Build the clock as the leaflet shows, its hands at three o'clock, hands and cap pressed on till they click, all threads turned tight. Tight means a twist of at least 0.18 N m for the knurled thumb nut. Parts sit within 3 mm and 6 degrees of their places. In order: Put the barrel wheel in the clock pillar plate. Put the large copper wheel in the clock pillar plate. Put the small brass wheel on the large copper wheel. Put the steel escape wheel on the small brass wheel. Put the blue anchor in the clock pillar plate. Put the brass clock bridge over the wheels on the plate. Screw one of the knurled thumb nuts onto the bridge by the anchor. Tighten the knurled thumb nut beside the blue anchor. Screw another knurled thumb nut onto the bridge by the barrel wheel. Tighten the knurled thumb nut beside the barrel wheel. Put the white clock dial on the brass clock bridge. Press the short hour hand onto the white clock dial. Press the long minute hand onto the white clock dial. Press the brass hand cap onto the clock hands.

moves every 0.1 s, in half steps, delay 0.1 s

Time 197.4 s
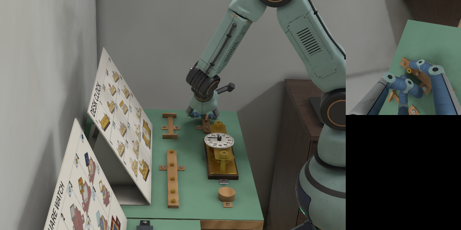C528 R535714667510574566488567426036t500528602i521512647m479512646e569592610

R500504500
R500502500
Ri501501500
Ri501502500
Rm503498500
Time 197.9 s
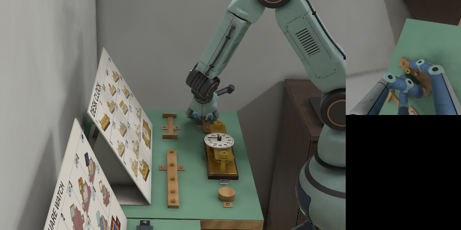C528 R535715667510575566489567426035t500528602i521512646m479512646e568592610

Ri497499501m503498501
hold
Rm503499501
Ri498500500m503499501
Rm503498501
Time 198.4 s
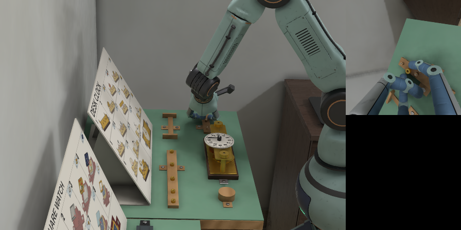C528 R535715667510575566488567426031t500528602i519510647m482510647e568592610

Ri498500500m503498500
Rm503498500
Rm503498500
Rm503498500
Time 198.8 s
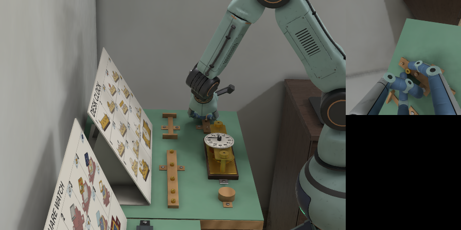C528 R535715667510575566488567426028t500528602i517510647m485509648e568592610

Rm503498500
Rm504498499
Rm504498499
Rm504498499
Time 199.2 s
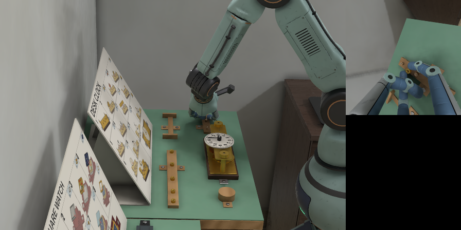C528 R535715667510575566488567426025t500528602i517510647m489506648e568592610

Rm503498499
hold
hold
hold
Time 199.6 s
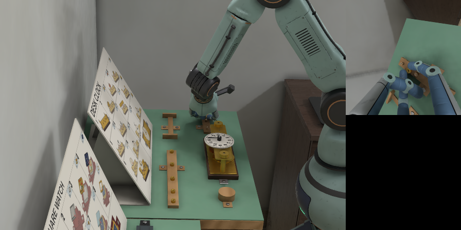C528 R535715667510575566488567426022t500528602i517510647m492504647e568592610

Rt500500499i499500500
hold
hold
Ri499500500
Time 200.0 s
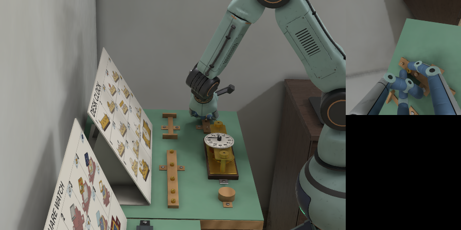C528 R535715667510575566488567426022t500528601i516510647m492504647e568592610

Ri497498501
Rt500499500
Ri498497501m501500500
Rt500499499i498497500m502500499
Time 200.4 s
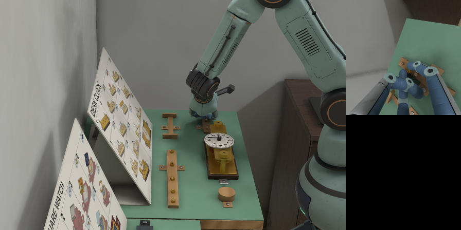C528 R535715667510575566488567426020t500528601i515509648m492504647e568592610

Ri498498500m503500499
Rt500500499i496498500m504500500
Ri495499500m503501500
Ri494500499
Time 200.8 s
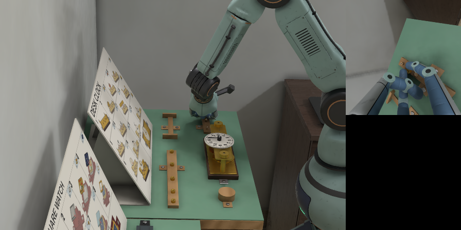C528 R535715667510575566488567426017t500527600i513506649m494503647e568592610

Ri494500498m502502499
R500500500t500499499m500503499
Rm498504500
Rm498504500
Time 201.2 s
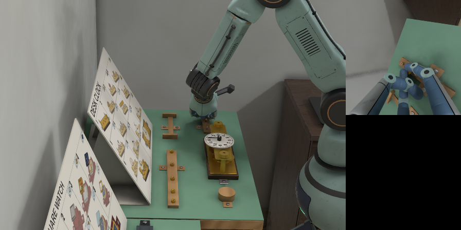C528 R535715667510575566488567426014t500527599i509506648m494504646e568592610

Rt500500498m498503501
R500498500
R500492500
R500486500t500501501m501498501
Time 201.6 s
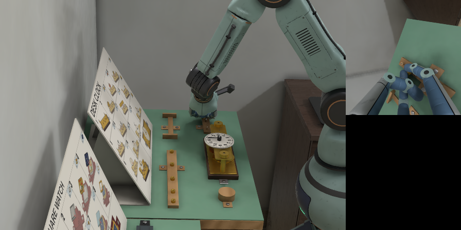C528 R535715667510575566488567426015t500527597i508506647m492506647e568592610

R500478500m502497500
R500474500t500501502
R500484500t500500501m501499499
Rt500499500
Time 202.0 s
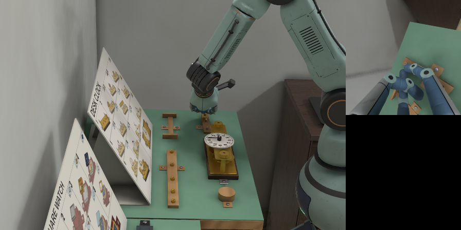C528 R535710667510575566488567426014t500528599i507506647m493504647e572590609

hold
Rt500499499
Rt500500499i504500500m497502500
Rt500500499
hold
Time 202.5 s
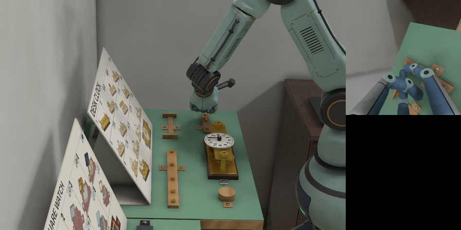C528 R535710667510575566488567426014t500527598i508506647m492504646e572590609

Rt500500501i503502500m497502500
Ri503502500m497502500
Rt500501502
Rt500501501i503502500m497502500
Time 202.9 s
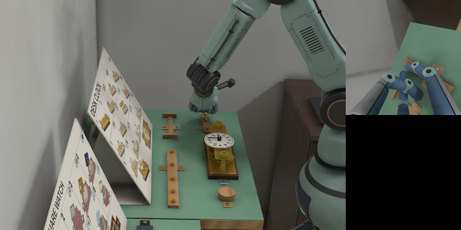C528 R535710667510574566488567426020t500527598i512507647m489506646e572590609

Rt500500499i503502500m497502500
Rt500499500
Rt500499500i503502500m497502500
Rt500500499i503502500
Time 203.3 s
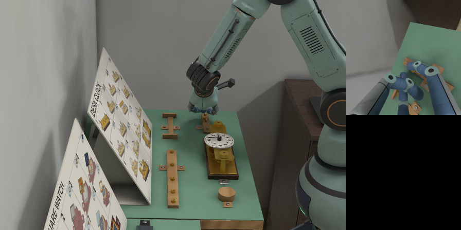C528 R535710667510574566488567426025t500527599i516509647m485508646e572590609

Rm497502500
Ri503501499m497502500
R501502499t500500501i503501499m496502500
R501512493t500500501i503502500m496502500
R502520489t500501501
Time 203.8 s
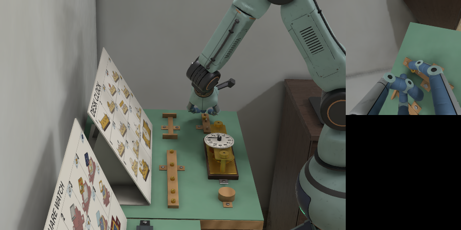C528 R535710667510574566488567426031t500527598i519511646m481511646e572590609

R501520493t500501502
R501518499t500501502
R500514500t500501503
R500508500
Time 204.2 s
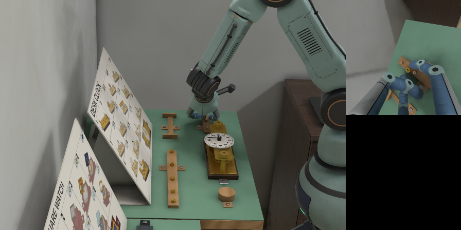C528 R535714665510574566488567426035t500528600i521512647m479512646e569592609

R500504500
hold
hold
Rt500500499i497498500m503498500
Rt500499500i497498501m503498501
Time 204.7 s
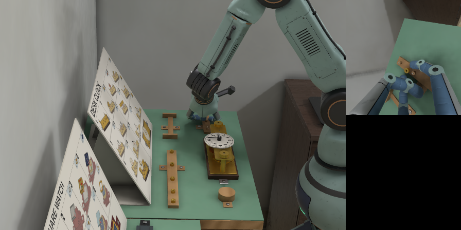C528 R535715665510574566488567426036t500529602i521512647m479512646e568592610

hold
Rt500500501i497498501m503499501
Rm503499500
Ri497500500m503498500
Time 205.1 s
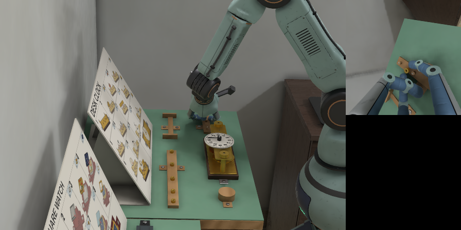C528 R535715665510575566488567426031t500528603i519510648m482510648e568592610

Rt500500499i496500500m503498500
Ri495501500m503498500
Rm503498500
Ri496502500m503498500
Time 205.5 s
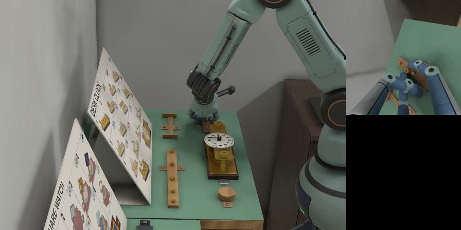C528 R535715665510575566489567426028t500528602i519510649m485508648e568592610

Rt500500501m503498500
Rm503498500
Rm503498500
Rt500500499m504498499
